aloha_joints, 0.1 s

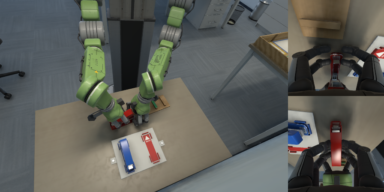R joints -3 -9 52 56 153 130 -60, 474 -96 66, -11 32 -94, -94 -33 0, 21, tips 18 -18 146, 18 19 146, -18 19 146, -18 -18 146. L joints -27 -8 33 71 156 104 15, 450 -31 5, 8 -22 -97, 93 36 0, 23, tips 18 20 130, 18 -19 131, -18 -20 131, -18 20 131. Torso joints 751. Base. Camera 782 -106 669, -56 17 -81, 15 98 11
[-0.465, -0.136, 0.577, 1.235, 2.728, 1.815, 0.267, 0.18, 0.018, 0.020, 0.130, 0.018, -0.019, 0.131, -0.018, -0.020, 0.131, -0.018, 0.020, 0.131, -0.049, -0.160, 0.907, 0.974, 2.662, 2.271, -1.045, 0.17, 0.018, -0.018, 0.146, 0.018, 0.019, 0.146, -0.018, 0.019, 0.146, -0.018, -0.018, 0.146, 0.751, 0.000, 0.000, 0.000]

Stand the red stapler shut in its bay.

[-0.466, -0.132, 0.571, 1.226, 2.726, 1.810, 0.269, 0.18, 0.018, 0.019, 0.130, 0.018, -0.020, 0.131, -0.018, -0.024, 0.133, -0.018, 0.024, 0.133, -0.145, -0.198, 0.915, 1.024, 2.554, 2.214, -0.943, 0.05, 0.018, 0.015, 0.127, 0.018, -0.024, 0.117, -0.018, -0.025, 0.118, -0.018, 0.027, 0.117, 0.751, 0.000, 0.000, 0.000]
